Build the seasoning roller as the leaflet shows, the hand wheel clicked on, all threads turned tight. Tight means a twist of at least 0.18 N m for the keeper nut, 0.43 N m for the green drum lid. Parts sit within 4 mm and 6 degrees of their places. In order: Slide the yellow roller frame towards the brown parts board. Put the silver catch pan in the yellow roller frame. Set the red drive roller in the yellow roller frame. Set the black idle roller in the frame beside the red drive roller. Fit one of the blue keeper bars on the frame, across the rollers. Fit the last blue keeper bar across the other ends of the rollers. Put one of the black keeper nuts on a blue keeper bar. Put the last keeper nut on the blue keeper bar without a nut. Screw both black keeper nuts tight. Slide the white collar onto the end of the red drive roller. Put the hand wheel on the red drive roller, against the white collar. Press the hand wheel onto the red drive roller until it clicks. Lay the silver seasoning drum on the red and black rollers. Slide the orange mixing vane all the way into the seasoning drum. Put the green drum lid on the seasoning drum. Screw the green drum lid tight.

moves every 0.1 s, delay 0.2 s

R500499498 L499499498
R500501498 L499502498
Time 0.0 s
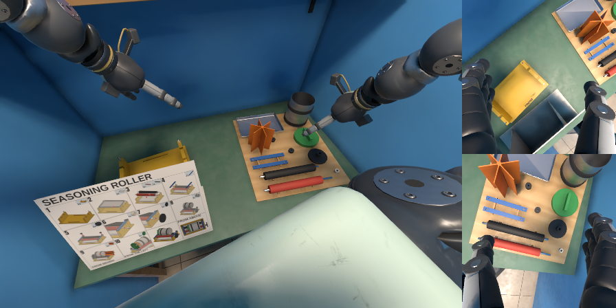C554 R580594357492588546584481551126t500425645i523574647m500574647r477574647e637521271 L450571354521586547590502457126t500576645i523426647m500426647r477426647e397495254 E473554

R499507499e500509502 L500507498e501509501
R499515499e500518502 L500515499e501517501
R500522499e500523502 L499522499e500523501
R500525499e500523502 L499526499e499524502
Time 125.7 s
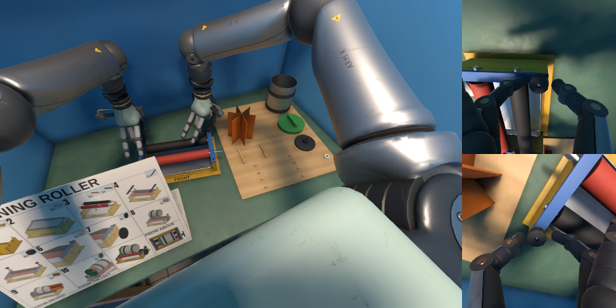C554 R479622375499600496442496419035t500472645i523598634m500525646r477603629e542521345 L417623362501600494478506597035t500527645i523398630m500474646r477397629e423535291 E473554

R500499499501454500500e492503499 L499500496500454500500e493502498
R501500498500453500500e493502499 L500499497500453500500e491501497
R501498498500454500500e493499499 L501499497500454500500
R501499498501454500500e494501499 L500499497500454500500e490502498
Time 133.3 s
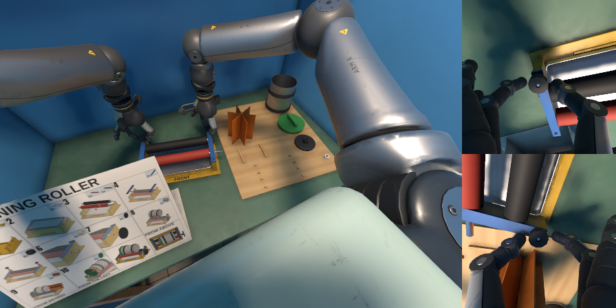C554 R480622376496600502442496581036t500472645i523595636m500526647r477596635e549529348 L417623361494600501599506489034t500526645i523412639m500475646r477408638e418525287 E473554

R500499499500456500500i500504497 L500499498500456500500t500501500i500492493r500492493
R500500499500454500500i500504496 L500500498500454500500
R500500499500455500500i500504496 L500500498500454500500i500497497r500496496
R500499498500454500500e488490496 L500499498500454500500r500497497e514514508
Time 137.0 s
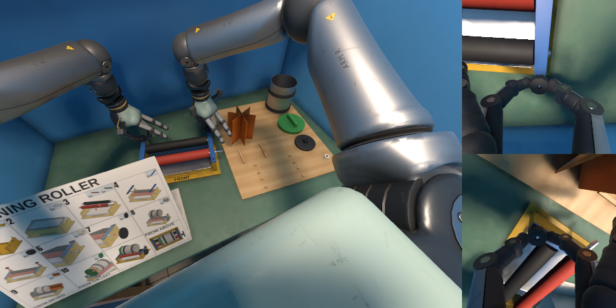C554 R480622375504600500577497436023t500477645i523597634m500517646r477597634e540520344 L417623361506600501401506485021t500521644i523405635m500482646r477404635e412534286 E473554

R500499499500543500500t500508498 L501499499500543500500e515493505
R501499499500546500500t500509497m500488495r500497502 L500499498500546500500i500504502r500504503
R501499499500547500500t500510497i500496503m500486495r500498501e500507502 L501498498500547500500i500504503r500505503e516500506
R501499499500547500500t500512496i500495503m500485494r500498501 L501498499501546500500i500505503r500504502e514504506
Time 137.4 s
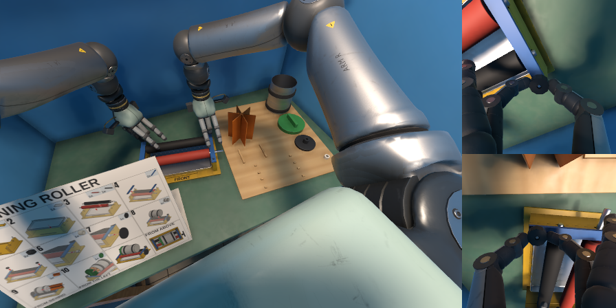C554 R479622375503600498537497407022t500477645i523590639m500517646r477590639e541525346 L417623361506600498406506534021t500521644i523411640m500482646r477410639e417532288 E473554

R501499499500547500500t500513496i500496502m500483493r500497502e501505502 L501499499501546500500r500501500e513506506
R502499499500547500500t500514496i500499500m500483493r500496502e501503501 L501498498500547500500i500499499r500501501e513506506
R502499498500546500500i500499500 L501499498500547500500i500500499r500504502e511505505
R502499498499546500500i500497502r500498501e503503501 L502499498501547500500i500501500r500503502e507502503
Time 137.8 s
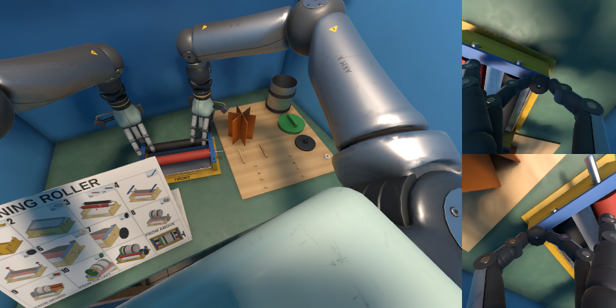C554 R479622375500600496459497409021t500477645i523585642m500516646r477587641e544527347 L417623361503600495458506591021t500521644i523417643m500482647r477415642e422531289 E473554

R502499498499547500500i500495502r500497501 L502498498501547500500i500503502r500499499e507503503
R502499497500546500500e503505502 L501498498500546500500i500505502r500500499e506504502
R502499497500547500500e503501500 L502499498500547500500e503502502
R502499496500547500500t500513495i500497501m500482492r500496502 L502498498501548500500i500502500r500503501e500499500
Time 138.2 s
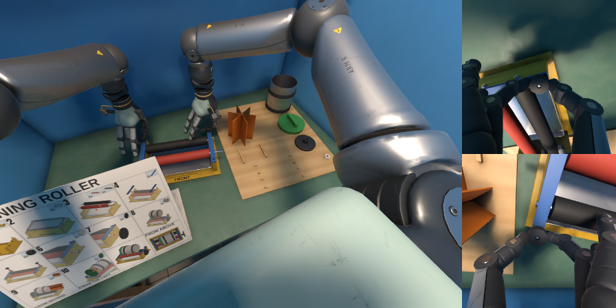C554 R479622376497600497410496456021t500478645i523581644m500517646r477583643e546528347 L417623361498600494526506596021t500521644i523417643m500482647r477416643e424530290 E473554

R501499496500546500500e502506502 L501499497501547500500i500502501r500505502e498502500
R501499496499547500500e500501500 L501499497500547500500e496501499
R500499496499547500500e499501500 L501498497500547500500e496501499
R500499496500545500500e498501500 L501498497500545500500
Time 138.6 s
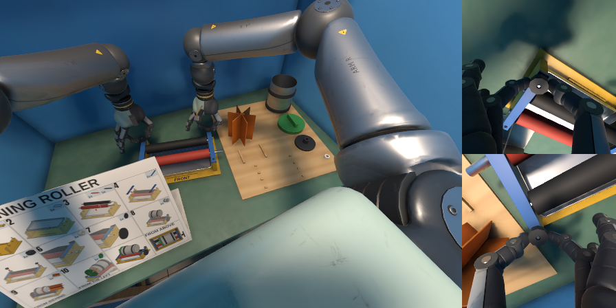C554 R480622376495600500403495525021t500479645i523578645m500518646r477579645e549529348 L417623361495600497583506555021t500520644i523421645m500481647r477420644e422529289 E473554

R500498496500540500500e497498499 L501499497500540500500
R499498496500531501500e497500500 L501498497500531500500
R499499497500521500500 L501498497500521499500
L501499497500509499500
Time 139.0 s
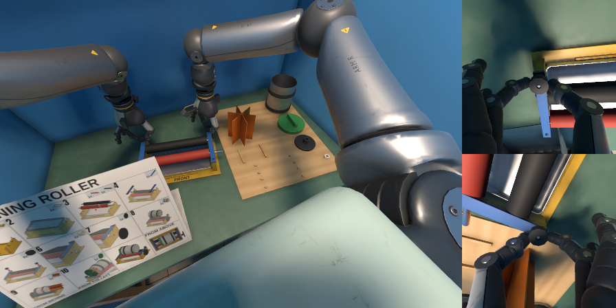C554 R480622376496600502437495578021t500479644i523578645m500518646r477578645e550528348 L417623361493600500600507496021t500520644i523423645m500481647r477422645e420526287 E473554

R498498497
hold
hold
Rt500506498m500490497 Lt500494498m500511496
Rt500501500m500499500 Lt500501500m500501500
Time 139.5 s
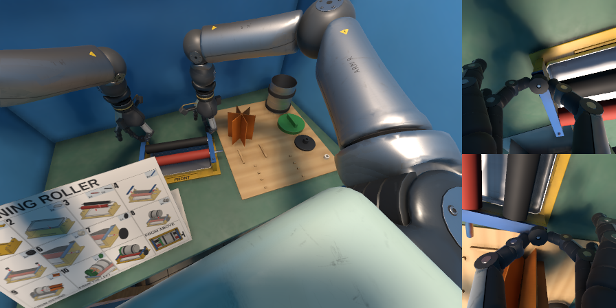C554 R480622376496600503448496585022t500479644i523578645m500518646r477578645e549529348 L417623361494600501598506482022t500521644i523423645m500481647r477422645e419525287 E473554

Rt500499500m500501500 Lm500499500
Lt500501500
Rt500499500m500500499 L500499498t500501500m500500499
Rt500499500 Lt500502500
Rt500495500i500502499m500504500r500502499 Lt500505500i500498499m500496499r500498499
Rt500494500i500512494m500506500r500513493 Lt500505500i500487493m500495499r500488494
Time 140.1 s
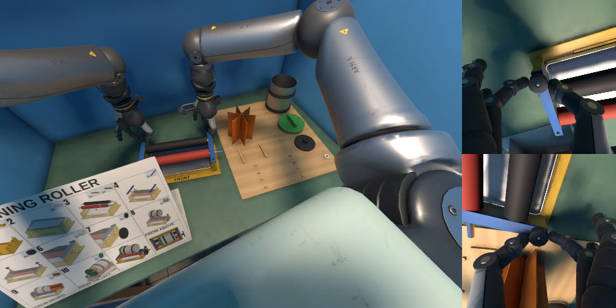C554 R480622376496600503447496585026t500477645i523578645m500521647r477578645e549529348 L417623361494600501598506483026t500522645i523423645m500478647r477422645e419525287 E473554

Ri500517491r500516490 Li500481489m500496500r500483491
Rt500498500i500514492m500502500r500517489 Li500481488r500486492
R500499499501495501500t500501500i500512491r500513491 L499499498500494500500i500487491r500488491
R499498498501484501500t500501500i500508493r500509493 L499499498501484500500i500492494r500492494
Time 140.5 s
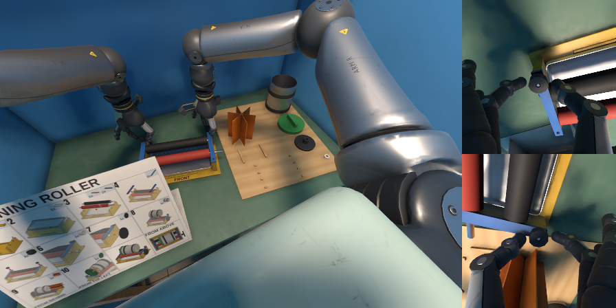C554 R480622376496600503447496585036t500472645i523591638m500526646r477590638e549529348 L417623361494600501598506483034t500526645i523409638m500474646r477409638e419525287 E473554

R499498498500472500500i500507494r500505496 L500499498501472500500i500496496r500493494
R499499499500462499500i500505496 L500499498500462500500
R500500499500456500500e492491497 L500499499500456500500i500498498r500497498
R500500499500455500500r500500499 L500500499500455500500
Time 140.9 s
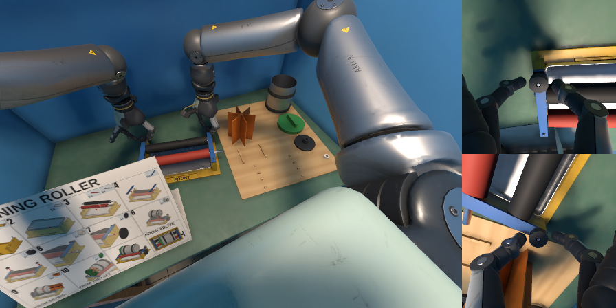C554 R479622376495600502424495565035t500473645i523600631m500525646r477602630e549528348 L417623361494600500599506514035t500527645i523399631m500474647r477400631e419526287 E473554

R500499499500454500500 L500500498500454500500
R500499498500453500500r500501499 L500499497500453500500
R500499498500454500500r500504496 L500499497500454500500e513510506
R500499498500453500500r500504496e489496497 L500499498500454500500r500498498e511505505
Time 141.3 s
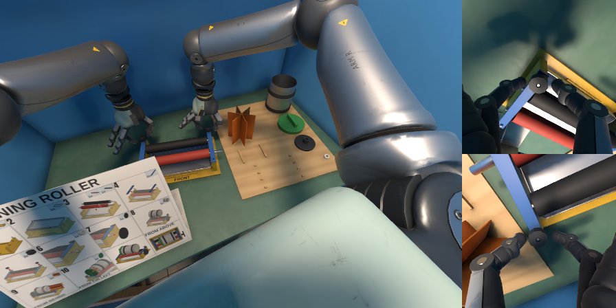C554 R479622376495600498400495502035t500473645i523603629m500525646r477599632e547524347 L417623361496600496567506574035t500527645i523397629m500474647r477399630e421533290 E473554

R500499498501453500500e490500499 L500499497500454500500e508504503
R499498498501453500500r500502498e490502500 L500500497500453500500e504505502
R500499498500454500500 L499500497500453500500e501504501
R500499498500453500500e490502499 L499500497500453500500e499504500
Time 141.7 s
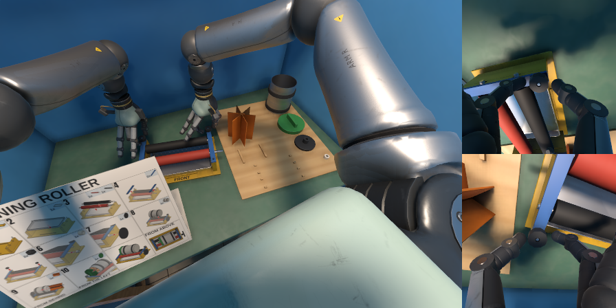C554 R479622375497600497423496436035t500473645i523603629m500525646r477599632e544522346 L417623361500600494504506600035t500527645i523397629m500474647r477399631e424535291 E473554

R500499498501453500500 L499499497500453500500e497505500
R500499498501454500500e491502499 L500499497500454500500e494503499
R500498498500454500500e492503500 L500499496500454500500e492501497
R501500498500454499500e492503500 L500499497500453500500e491502496
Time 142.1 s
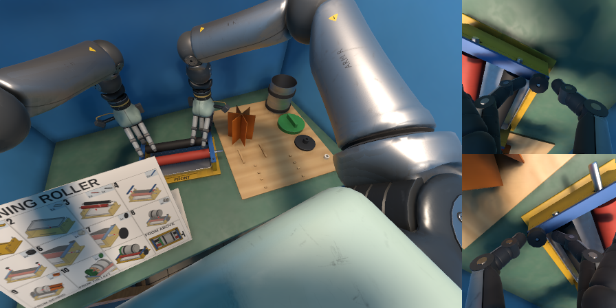C554 R479622375500600497483497402035t500473645i523603629m500525646r477599632e541521345 L417623362504600495438506578035t500527645i523397629m500474647r477399631e422535291 E473554

R501499498501454500500 L500499497500454500500e491502497
R501499498500455500500e495501499 L500500497500455500500e491502497
R501498498500459500500 L501499497500459500500
R501500498500468500500 L501499498500468500500e495502498
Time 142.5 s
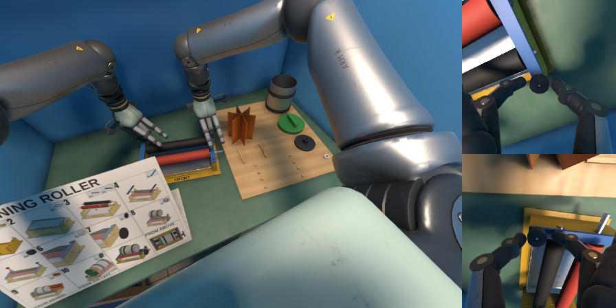C554 R480622375503600499550497413035t500473645i523603629m500525646r477599632e540520344 L417623361506600498402506520035t500527645i523397629m500474647r477399631e416535288 E473554

R500499499500479500500e496501500 L500499498500480500500
L500499498500491500500
hold
R501500499501500500500
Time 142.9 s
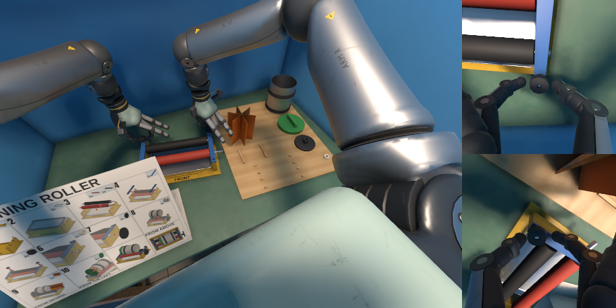C554 R480622375504600500581497441035t500473645i523603629m500525646r477599632e539520344 L417623361506600501402506479035t500527645i523397629m500474647r477399631e413534287 E473554

L500499498
hold
hold
Rt500502500m500499500 Lt500499500m500502500r500498498
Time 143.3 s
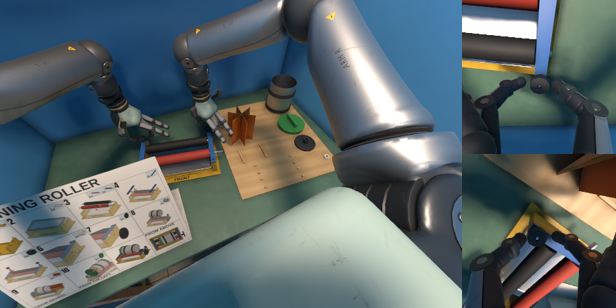C554 R480622375504600500581497441035t500473645i523603629m500525646r477599632e540520344 L417624361506600501402506479035t500527645i523397629m500474647r477399631e413535287 E473554

Rt500505500m500495500 Lt500496500m500505500
hold
Rt500505500m500495500 Lt500496500m500505500
Rt500501500m500495500 Lt500496500m500505500
Rt500499500m500495500 Lt500496500m500505500
Rt500499500m500495500 Lt500501500m500505500
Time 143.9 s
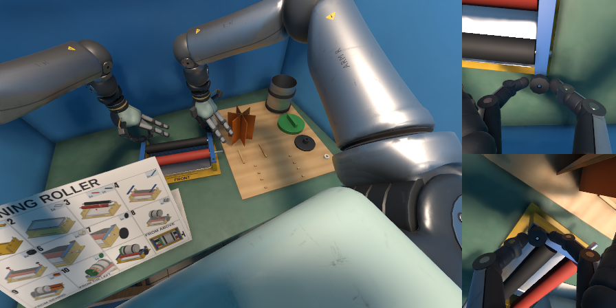C554 R480622375504600500581497441028t500476645i523603629m500521646r477599632e540520344 L417624361506600501402506479028t500524645i523397629m500478647r477400631e413535287 E473554

Rm500495500 Lt500498499i500501501m500505498r500498498
Rt500506498i500499501m500494498 Lt500493497i500505504m500512495r500501500
Rt500511497i500495504m500488495r500499500 Lt500487496i500506505m500518493r500504503
R500499499500502500500t500515495i500494505m500483492r500496503 L500499498500502500500t500487496i500506505m500517493r500506505
R500498499500511500500i500494505m500483492r500494504 L500498498501511500500i500506505m500518493r500505504
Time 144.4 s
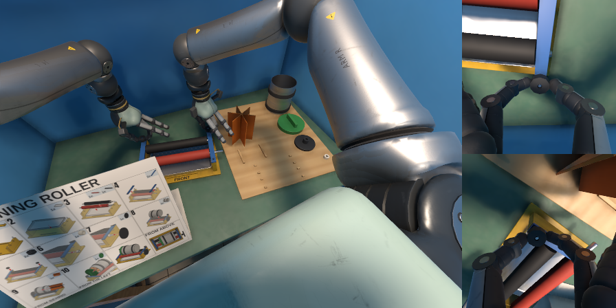C554 R480622375504600500581497441023t500476645i523603629m500516647r477599632e540520344 L417624361506600501402506479023t500523644i523398630m500482646r477401632e413535287 E473554

R500497499500522500500t500514495i500494505m500482492r500496503 L500498498501522500500t500488496i500506505r500503502
R500498499500533500500i500494505r500498501 L500498498500533500500i500507505r500503502
R500498499500541500500i500493505 L500498498500541500500i500507504
R500498499500545500500r500501500 L501498498500545500500i500507504r500503502
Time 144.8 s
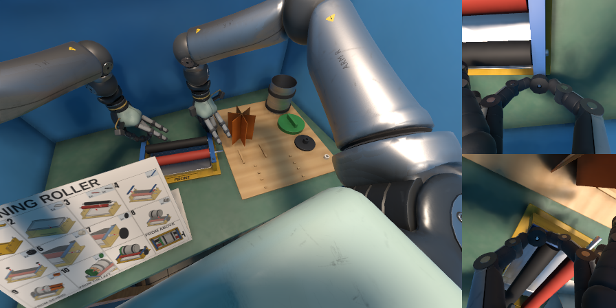C554 R480622375504600500573497432020t500478645i523597634m500516646r477591639e540521345 L417624361506600501401506490021t500521644i523405635m500482646r477408638e413534287 E473554

R500498499500546500500 L501498498500546500500i500507504
R500499499500547500500i500496502e501506502 L501499498500546500500i500507504e516502506
R501499499500547500500i500496502r500500499e501502500 L501498498501547500500e515505507
R501498499500547500500t500513496i500496502r500497501 L501498498501547500500
